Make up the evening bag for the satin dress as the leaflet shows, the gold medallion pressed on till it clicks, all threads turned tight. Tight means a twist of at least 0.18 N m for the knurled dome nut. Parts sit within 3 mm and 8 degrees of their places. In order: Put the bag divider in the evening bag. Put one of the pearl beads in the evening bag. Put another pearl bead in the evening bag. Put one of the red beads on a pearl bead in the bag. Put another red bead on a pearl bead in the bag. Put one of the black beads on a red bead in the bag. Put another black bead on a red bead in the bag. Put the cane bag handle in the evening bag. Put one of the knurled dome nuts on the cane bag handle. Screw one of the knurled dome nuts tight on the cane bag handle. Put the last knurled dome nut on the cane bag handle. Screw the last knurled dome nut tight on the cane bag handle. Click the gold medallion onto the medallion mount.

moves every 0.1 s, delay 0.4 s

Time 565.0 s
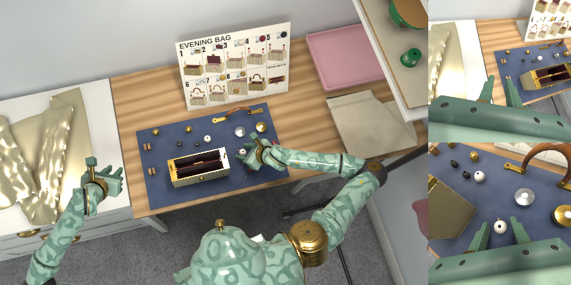C572 R530839352449579535557500582046e626779314 L425785321513578561598499480024e383772232

R500499500500500500460
R500499500
hold
hold
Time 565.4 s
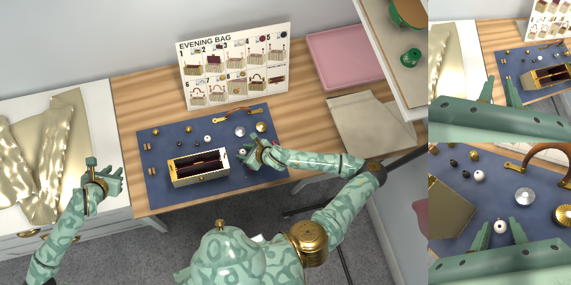C572 R530839352449579535557500582027e626779314 L425785321513578561598499480024e383772232

hold
R500490500
R500479500
R500465499500499500500
R500455499500497500500
R500449500500497500500
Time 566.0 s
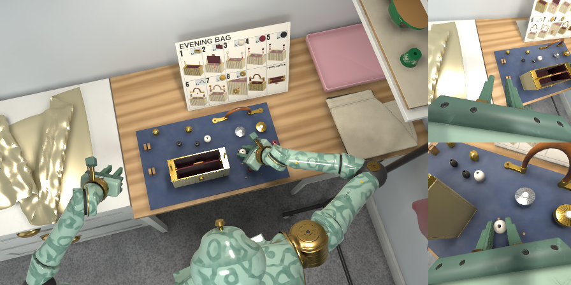C572 R530839352449579535557500582025e626779314 L425785321513578561598499480024e383772232

R498445499500497500500
R493445497500497500500
R487447494500496500500e490486512
R478452490500495500500e482487519
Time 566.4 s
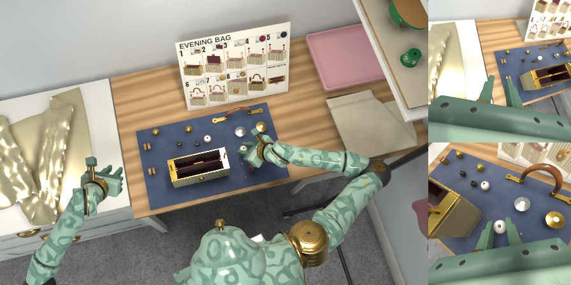C572 R530826352449579534555500583025e628774313 L425785321513578561598499480024e383772232

R471456487500494500500e473489525
R464461484499494500500e466490529
R462467483499494500500e463488528
R465479484500495500500
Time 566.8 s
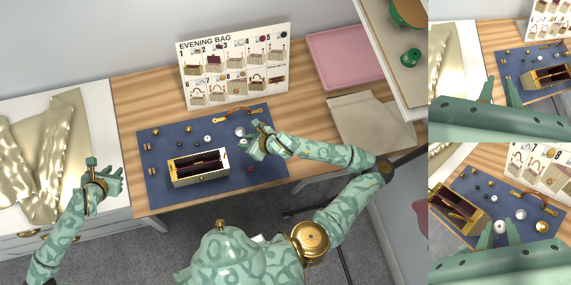C572 R527801350447579532551500586025e624767317 L425785321513578561598499480024e383772232

R472492486501495500500
R484505492
R494512497500498501500
R500509499
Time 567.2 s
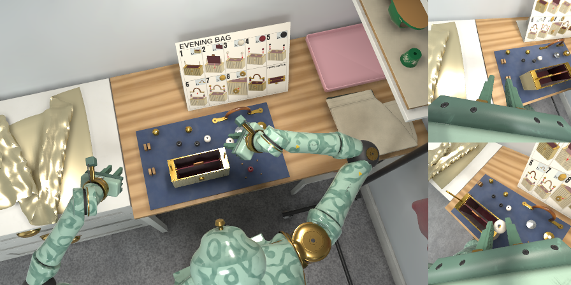C572 R514787345445579527544500590025e613763326 L425785322513578561598499480024e383772232

R501504499
hold
hold
hold
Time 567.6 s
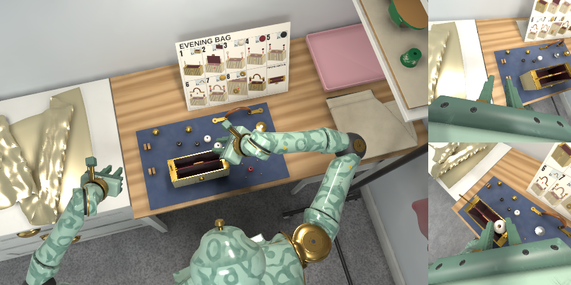C572 R506788341444579525540500592025e606764331 L425785321513578561598499480024e383772232

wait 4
R502499499
R504500499
R505500498
R505500497
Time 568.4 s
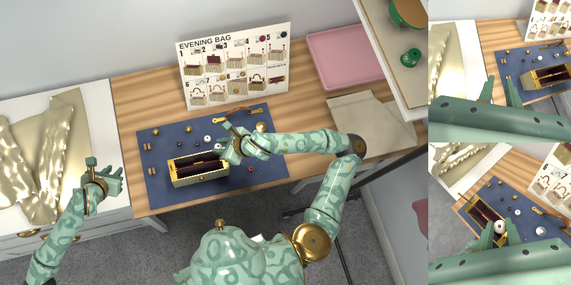C572 R506789341443579524539500592025e607764331 L425785321513578561598499480024e383772232

R505500497
R506501498
R506501498
R505500497
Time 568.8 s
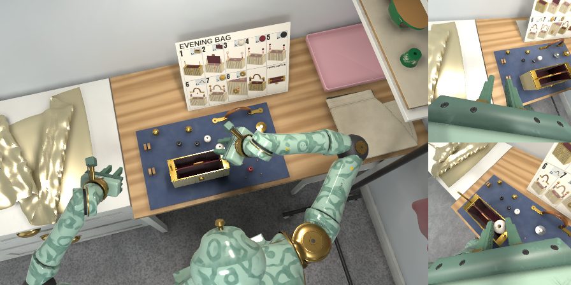C572 R507789340443579524540500592025e608764330 L425785321513578561598499480024e383772232

R505500497
R505501498
R505502498
R503504499499500500500
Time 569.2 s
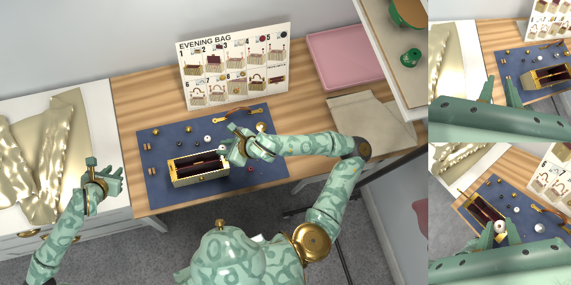C572 R510789340443579524539500592025e610765328 L425785321513578561598499480024e383772232

R501505499
R501505500
R501505500
R500505499
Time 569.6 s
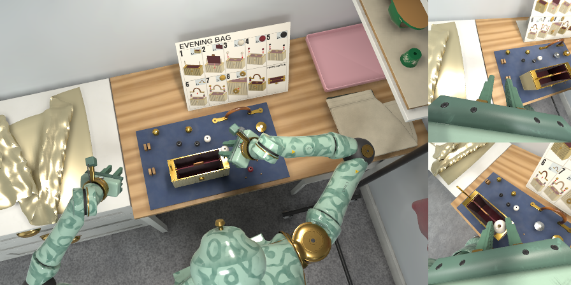C572 R512790339443579524539500592025e612765327 L425785321513578561598499480024e383772232

R500505499
R500505499
R500504499
hold
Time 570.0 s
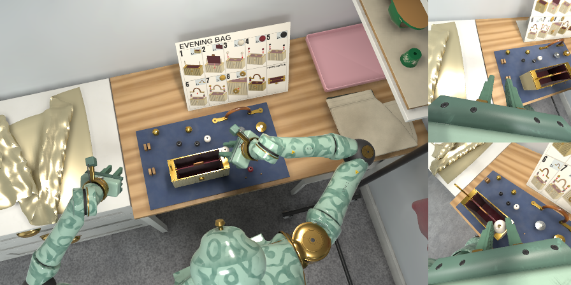C572 R512792339443579524540501592025e613766327 L425785321513578561598499480024e383772232

R500500500
hold
hold
R501506499
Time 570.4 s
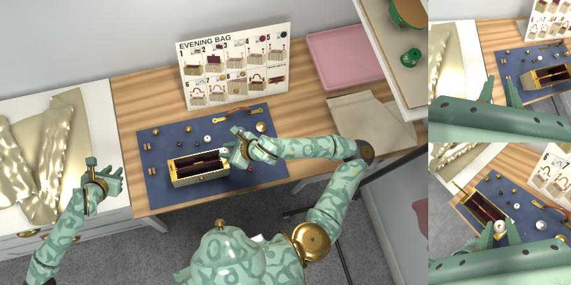C572 R512794339443579524540501592025e613767327 L425785321513578561598499480024e383772232

R501514499
R500522499
R500525499
R500526499
R501523500
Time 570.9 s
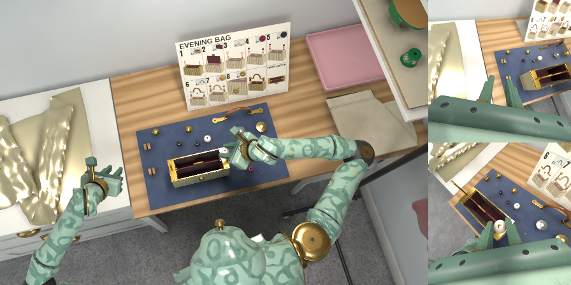C572 R512796339443579524539501592025e613767326 L425785321513578561598499480024e383772232

R501518500
R500511499
R500505499
R500502499500500500518
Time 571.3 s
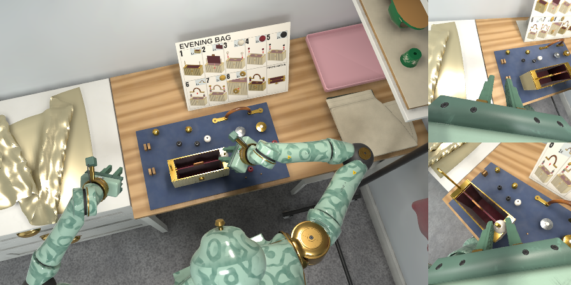C572 R512807339443579523539501592025e614772325 L425785321513578561598499480024e383772232

hold
hold
hold
hold
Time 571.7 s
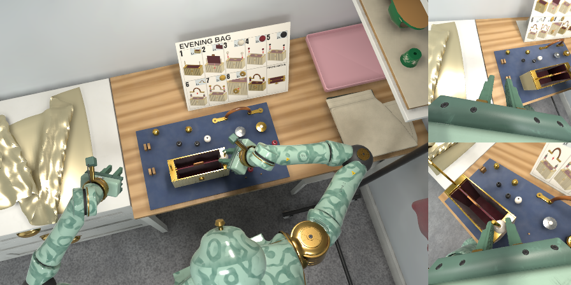C572 R512811339443579524540501592025e615774325 L425785321513578561598499480024e383772232

hold
R500489500501499500500
R500476500501498500500
R500461499500497500500
R499453501500495500500e497478504
R494453507500491501500
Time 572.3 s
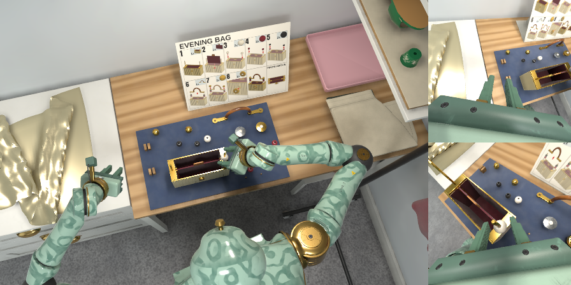C572 R512811339443579523540501592043e615774325 L425785321513578561598499480024e383772232

R490463515500487501503
R485492524500485501500
R482522530500484502500
R481541531500485502500
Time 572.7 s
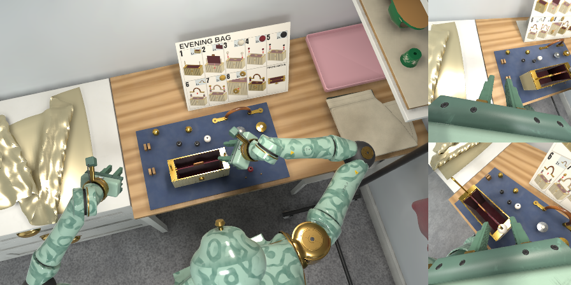C572 R511794339442579521534500594043e614768326 L425785321513578561598499480024e383772232

R483546530501487502500
R483548529501487501500
R484547528501487501500
R487548523501489501500
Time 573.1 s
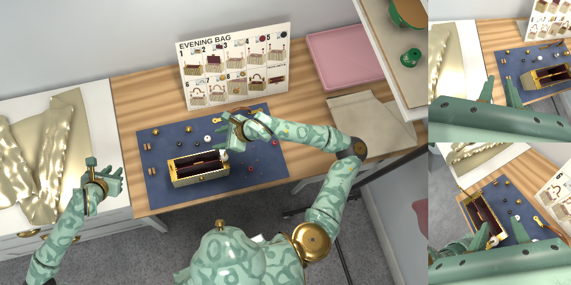C572 R505794350437578507513501599046e609767329 L425785321513578561598499480024e383772232

R491549517501492501500
R496540509501495501500
R499528503
R501515499500499500500
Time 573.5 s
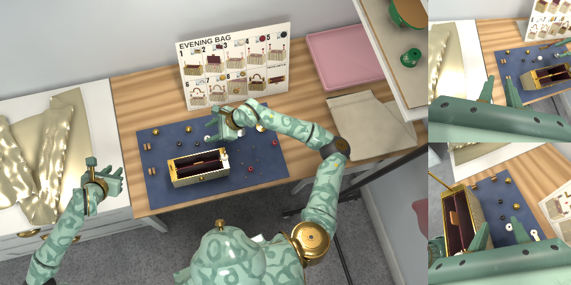C572 R498813362436577495493501600046e599776333 L425785321513578561598499480024e383772232

R501506499
hold
hold
hold
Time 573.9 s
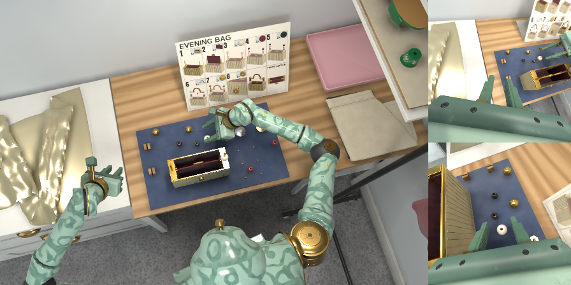C572 R496828365435576491487500599046e594784333 L425785321513578561598499480024e383772232

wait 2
R500506499
R500513499501501500500
R500519498
R501520498
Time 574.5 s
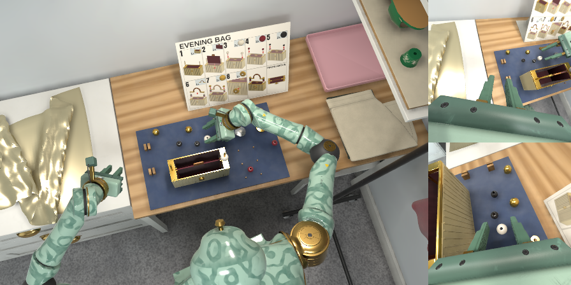C572 R496829365436576491486500599046e594785333 L425785321513578561598499480024e383772232

R501517499
R500511500
hold
hold
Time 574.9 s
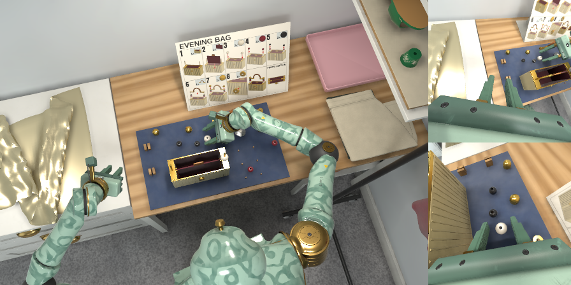C572 R496834365436576492487500599046e594787332 L425785321513578561598499480024e383772232

hold
R501500500500500500460
R500500500500500500460
R500499499500500500471
